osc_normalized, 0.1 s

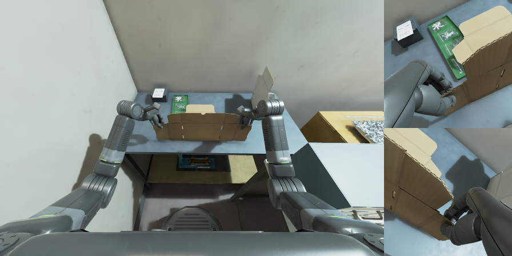R 524 -275 131, -12 5 -99, 99 0 -12, 0, tips 15 40 123, 20 53 125, 5 53 125, -12 51 122, -27 50 109. L 530 168 131, -12 -30 -95, -99 3 11, 0, tips 15 -40 124, 21 -54 125, 4 -54 125, -12 -52 122, -28 -52 109. Base. Head 0 50. Camera 69 0 664, 64 0 -77, 0 -100 0

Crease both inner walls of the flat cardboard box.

[-0.078, 0.002, -0.009, 0.000, -0.111, -0.002, 1.00, 0.000, 0.000, 0.000, 0.000, 0.000, 0.000, 0.000, 0.000, 0.000, 0.000, 0.000, 0.000, 0.000, 0.000, 0.000, -0.074, -0.001, -0.008, 0.001, -0.115, -0.016, 0.99, 0.000, 0.000, 0.000, 0.000, 0.000, 0.000, 0.000, 0.000, 0.000, 0.000, 0.000, 0.000, 0.000, 0.000, 0.000, 0.000, 0.000, 0.000, 0.000, 0.000]
